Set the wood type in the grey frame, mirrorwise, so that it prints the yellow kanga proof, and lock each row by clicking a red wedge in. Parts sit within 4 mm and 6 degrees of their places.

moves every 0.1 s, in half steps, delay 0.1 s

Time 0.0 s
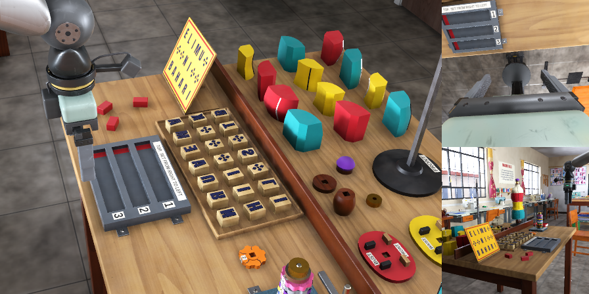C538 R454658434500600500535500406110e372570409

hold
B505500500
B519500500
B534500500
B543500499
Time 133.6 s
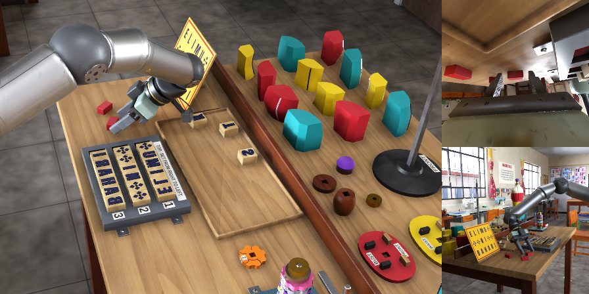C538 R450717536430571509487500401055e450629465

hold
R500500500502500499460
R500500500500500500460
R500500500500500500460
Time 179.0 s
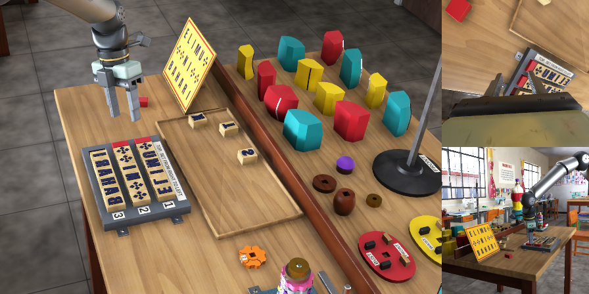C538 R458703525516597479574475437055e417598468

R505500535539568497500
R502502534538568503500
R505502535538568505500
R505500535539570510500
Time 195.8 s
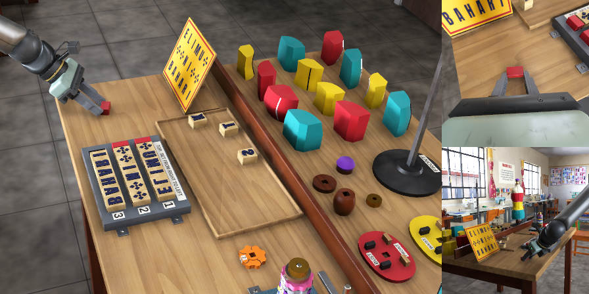C538 R439717552570571501501500400034e360617493

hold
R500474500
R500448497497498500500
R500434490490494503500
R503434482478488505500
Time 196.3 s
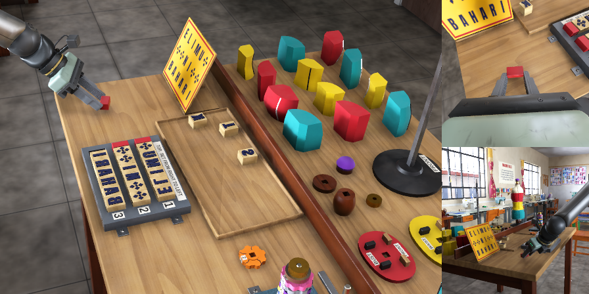C538 R439711552571571501502500400034e361613491

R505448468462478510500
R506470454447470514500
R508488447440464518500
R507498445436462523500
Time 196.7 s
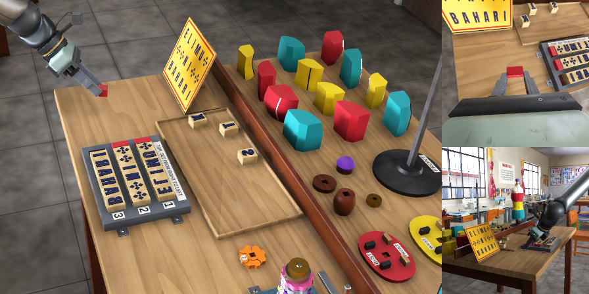C538 R440700543565576489523468408035e372601483

R507500445436460526500
R507500445439458529500
R506500444441458532500
R506502444442460534500
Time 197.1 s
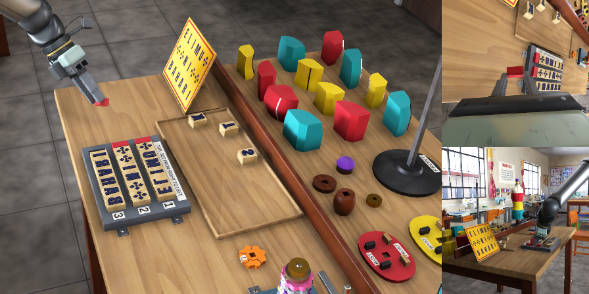C538 R441699532556578473553441438034e380599482

R506502447445460537500
R506500447445458540500
R506498444447458543500
R506500444448460544500
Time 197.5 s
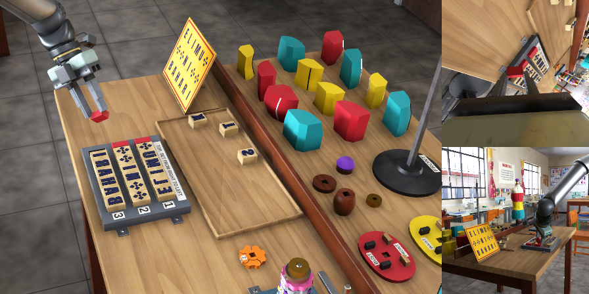C538 R443699519544577453585447492034e392598479

R507502448454464545500
R505508455460468543500
R504516466470476532500
R502522477481484521500
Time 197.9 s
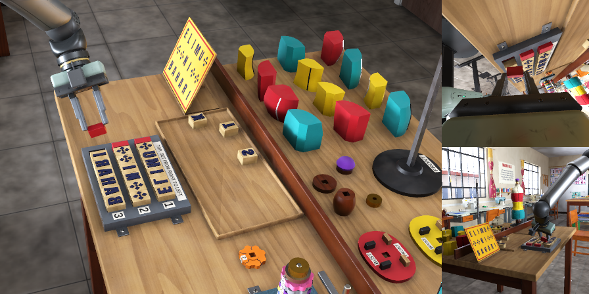C538 R444700509534573440594478526034e398599479

R501514489490492510500
R500504497
hold
hold
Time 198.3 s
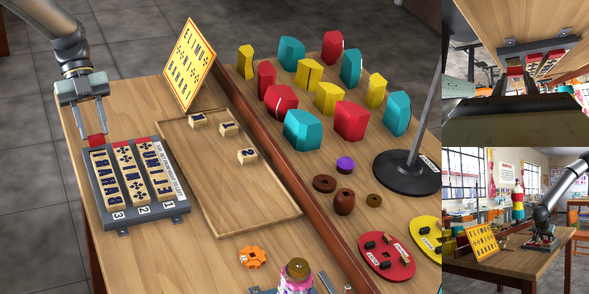C538 R444703505531570436593490535034e401602480

R502518499
R502534496
R499530496
R495518497500500503500
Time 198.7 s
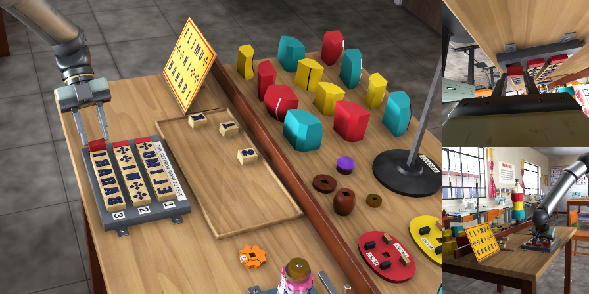C538 R444708505532570436593490534034e402604482

R498514501496500511500
R503514503494500518500
R501520502496500514500
R502520499
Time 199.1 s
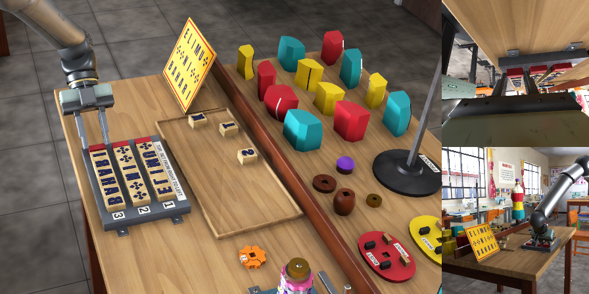C538 R444711505525570434594499535034e404606483

R502522496
R502528493
R502528493
hold
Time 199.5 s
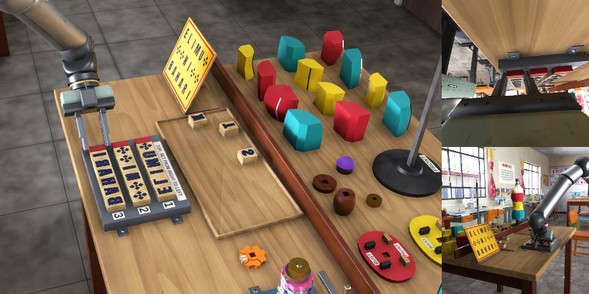C538 R444711505526569433594499535035e405608485

hold
R500512497
R500500500
R500496500
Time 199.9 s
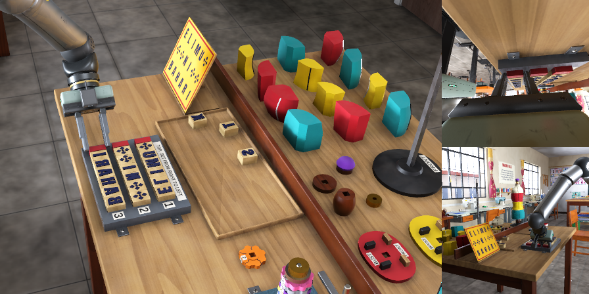C538 R444711505525570433594500535034e405608484

R500496500501500502500
hold
hold
R500498500
R500500500501500502510
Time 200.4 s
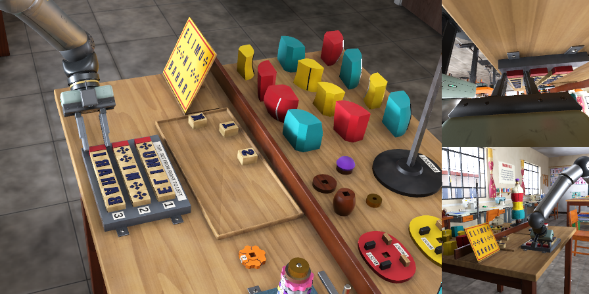C538 R444711505525570434594500535034e405607484

R500500500501500502506
R498502501
hold
hold
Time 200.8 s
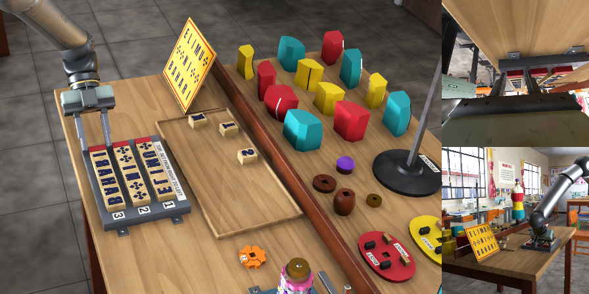C538 R444711506524571434594500535040e405607484

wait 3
R500478500
R502456499
R505438493504500502500
R513432487512500506540
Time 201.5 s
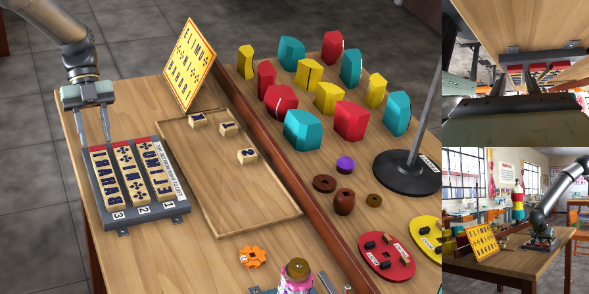C538 R444705505524571434594500535040e405602479

R521440478522500508540
R527454470530500512540
R529444469534500514529
R527432470533500512500
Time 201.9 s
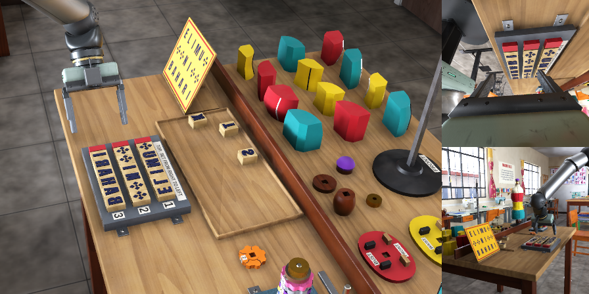C538 R449694501520582446594500535098e405591467

R521442478525500508500
R514462486515500506500
R507482492508500504500
R503494497
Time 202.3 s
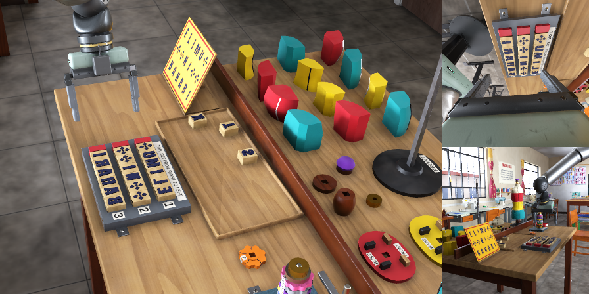C538 R453681496514592463594500535109e404581451

hold
hold
hold
hold
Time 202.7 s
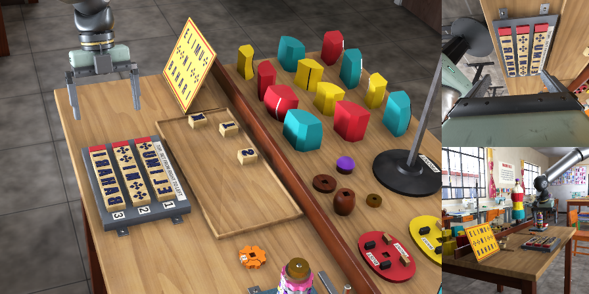C538 R454681495513593465594500535109e404581450

hold
hold
hold
hold
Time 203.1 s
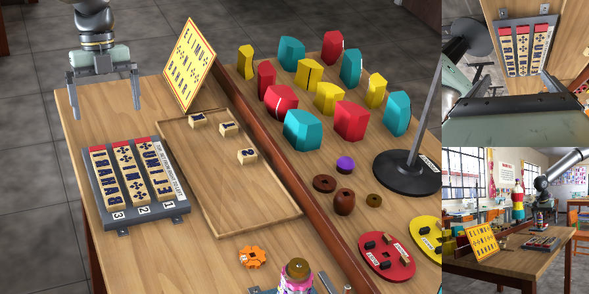C538 R454681495513593464594500535109e404581450

hold
hold
hold
hold
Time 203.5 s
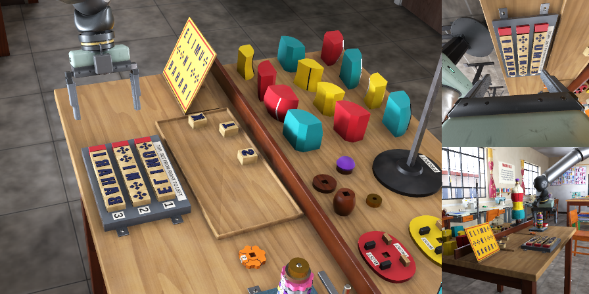C538 R454681495513593464594500535109e404581450

done
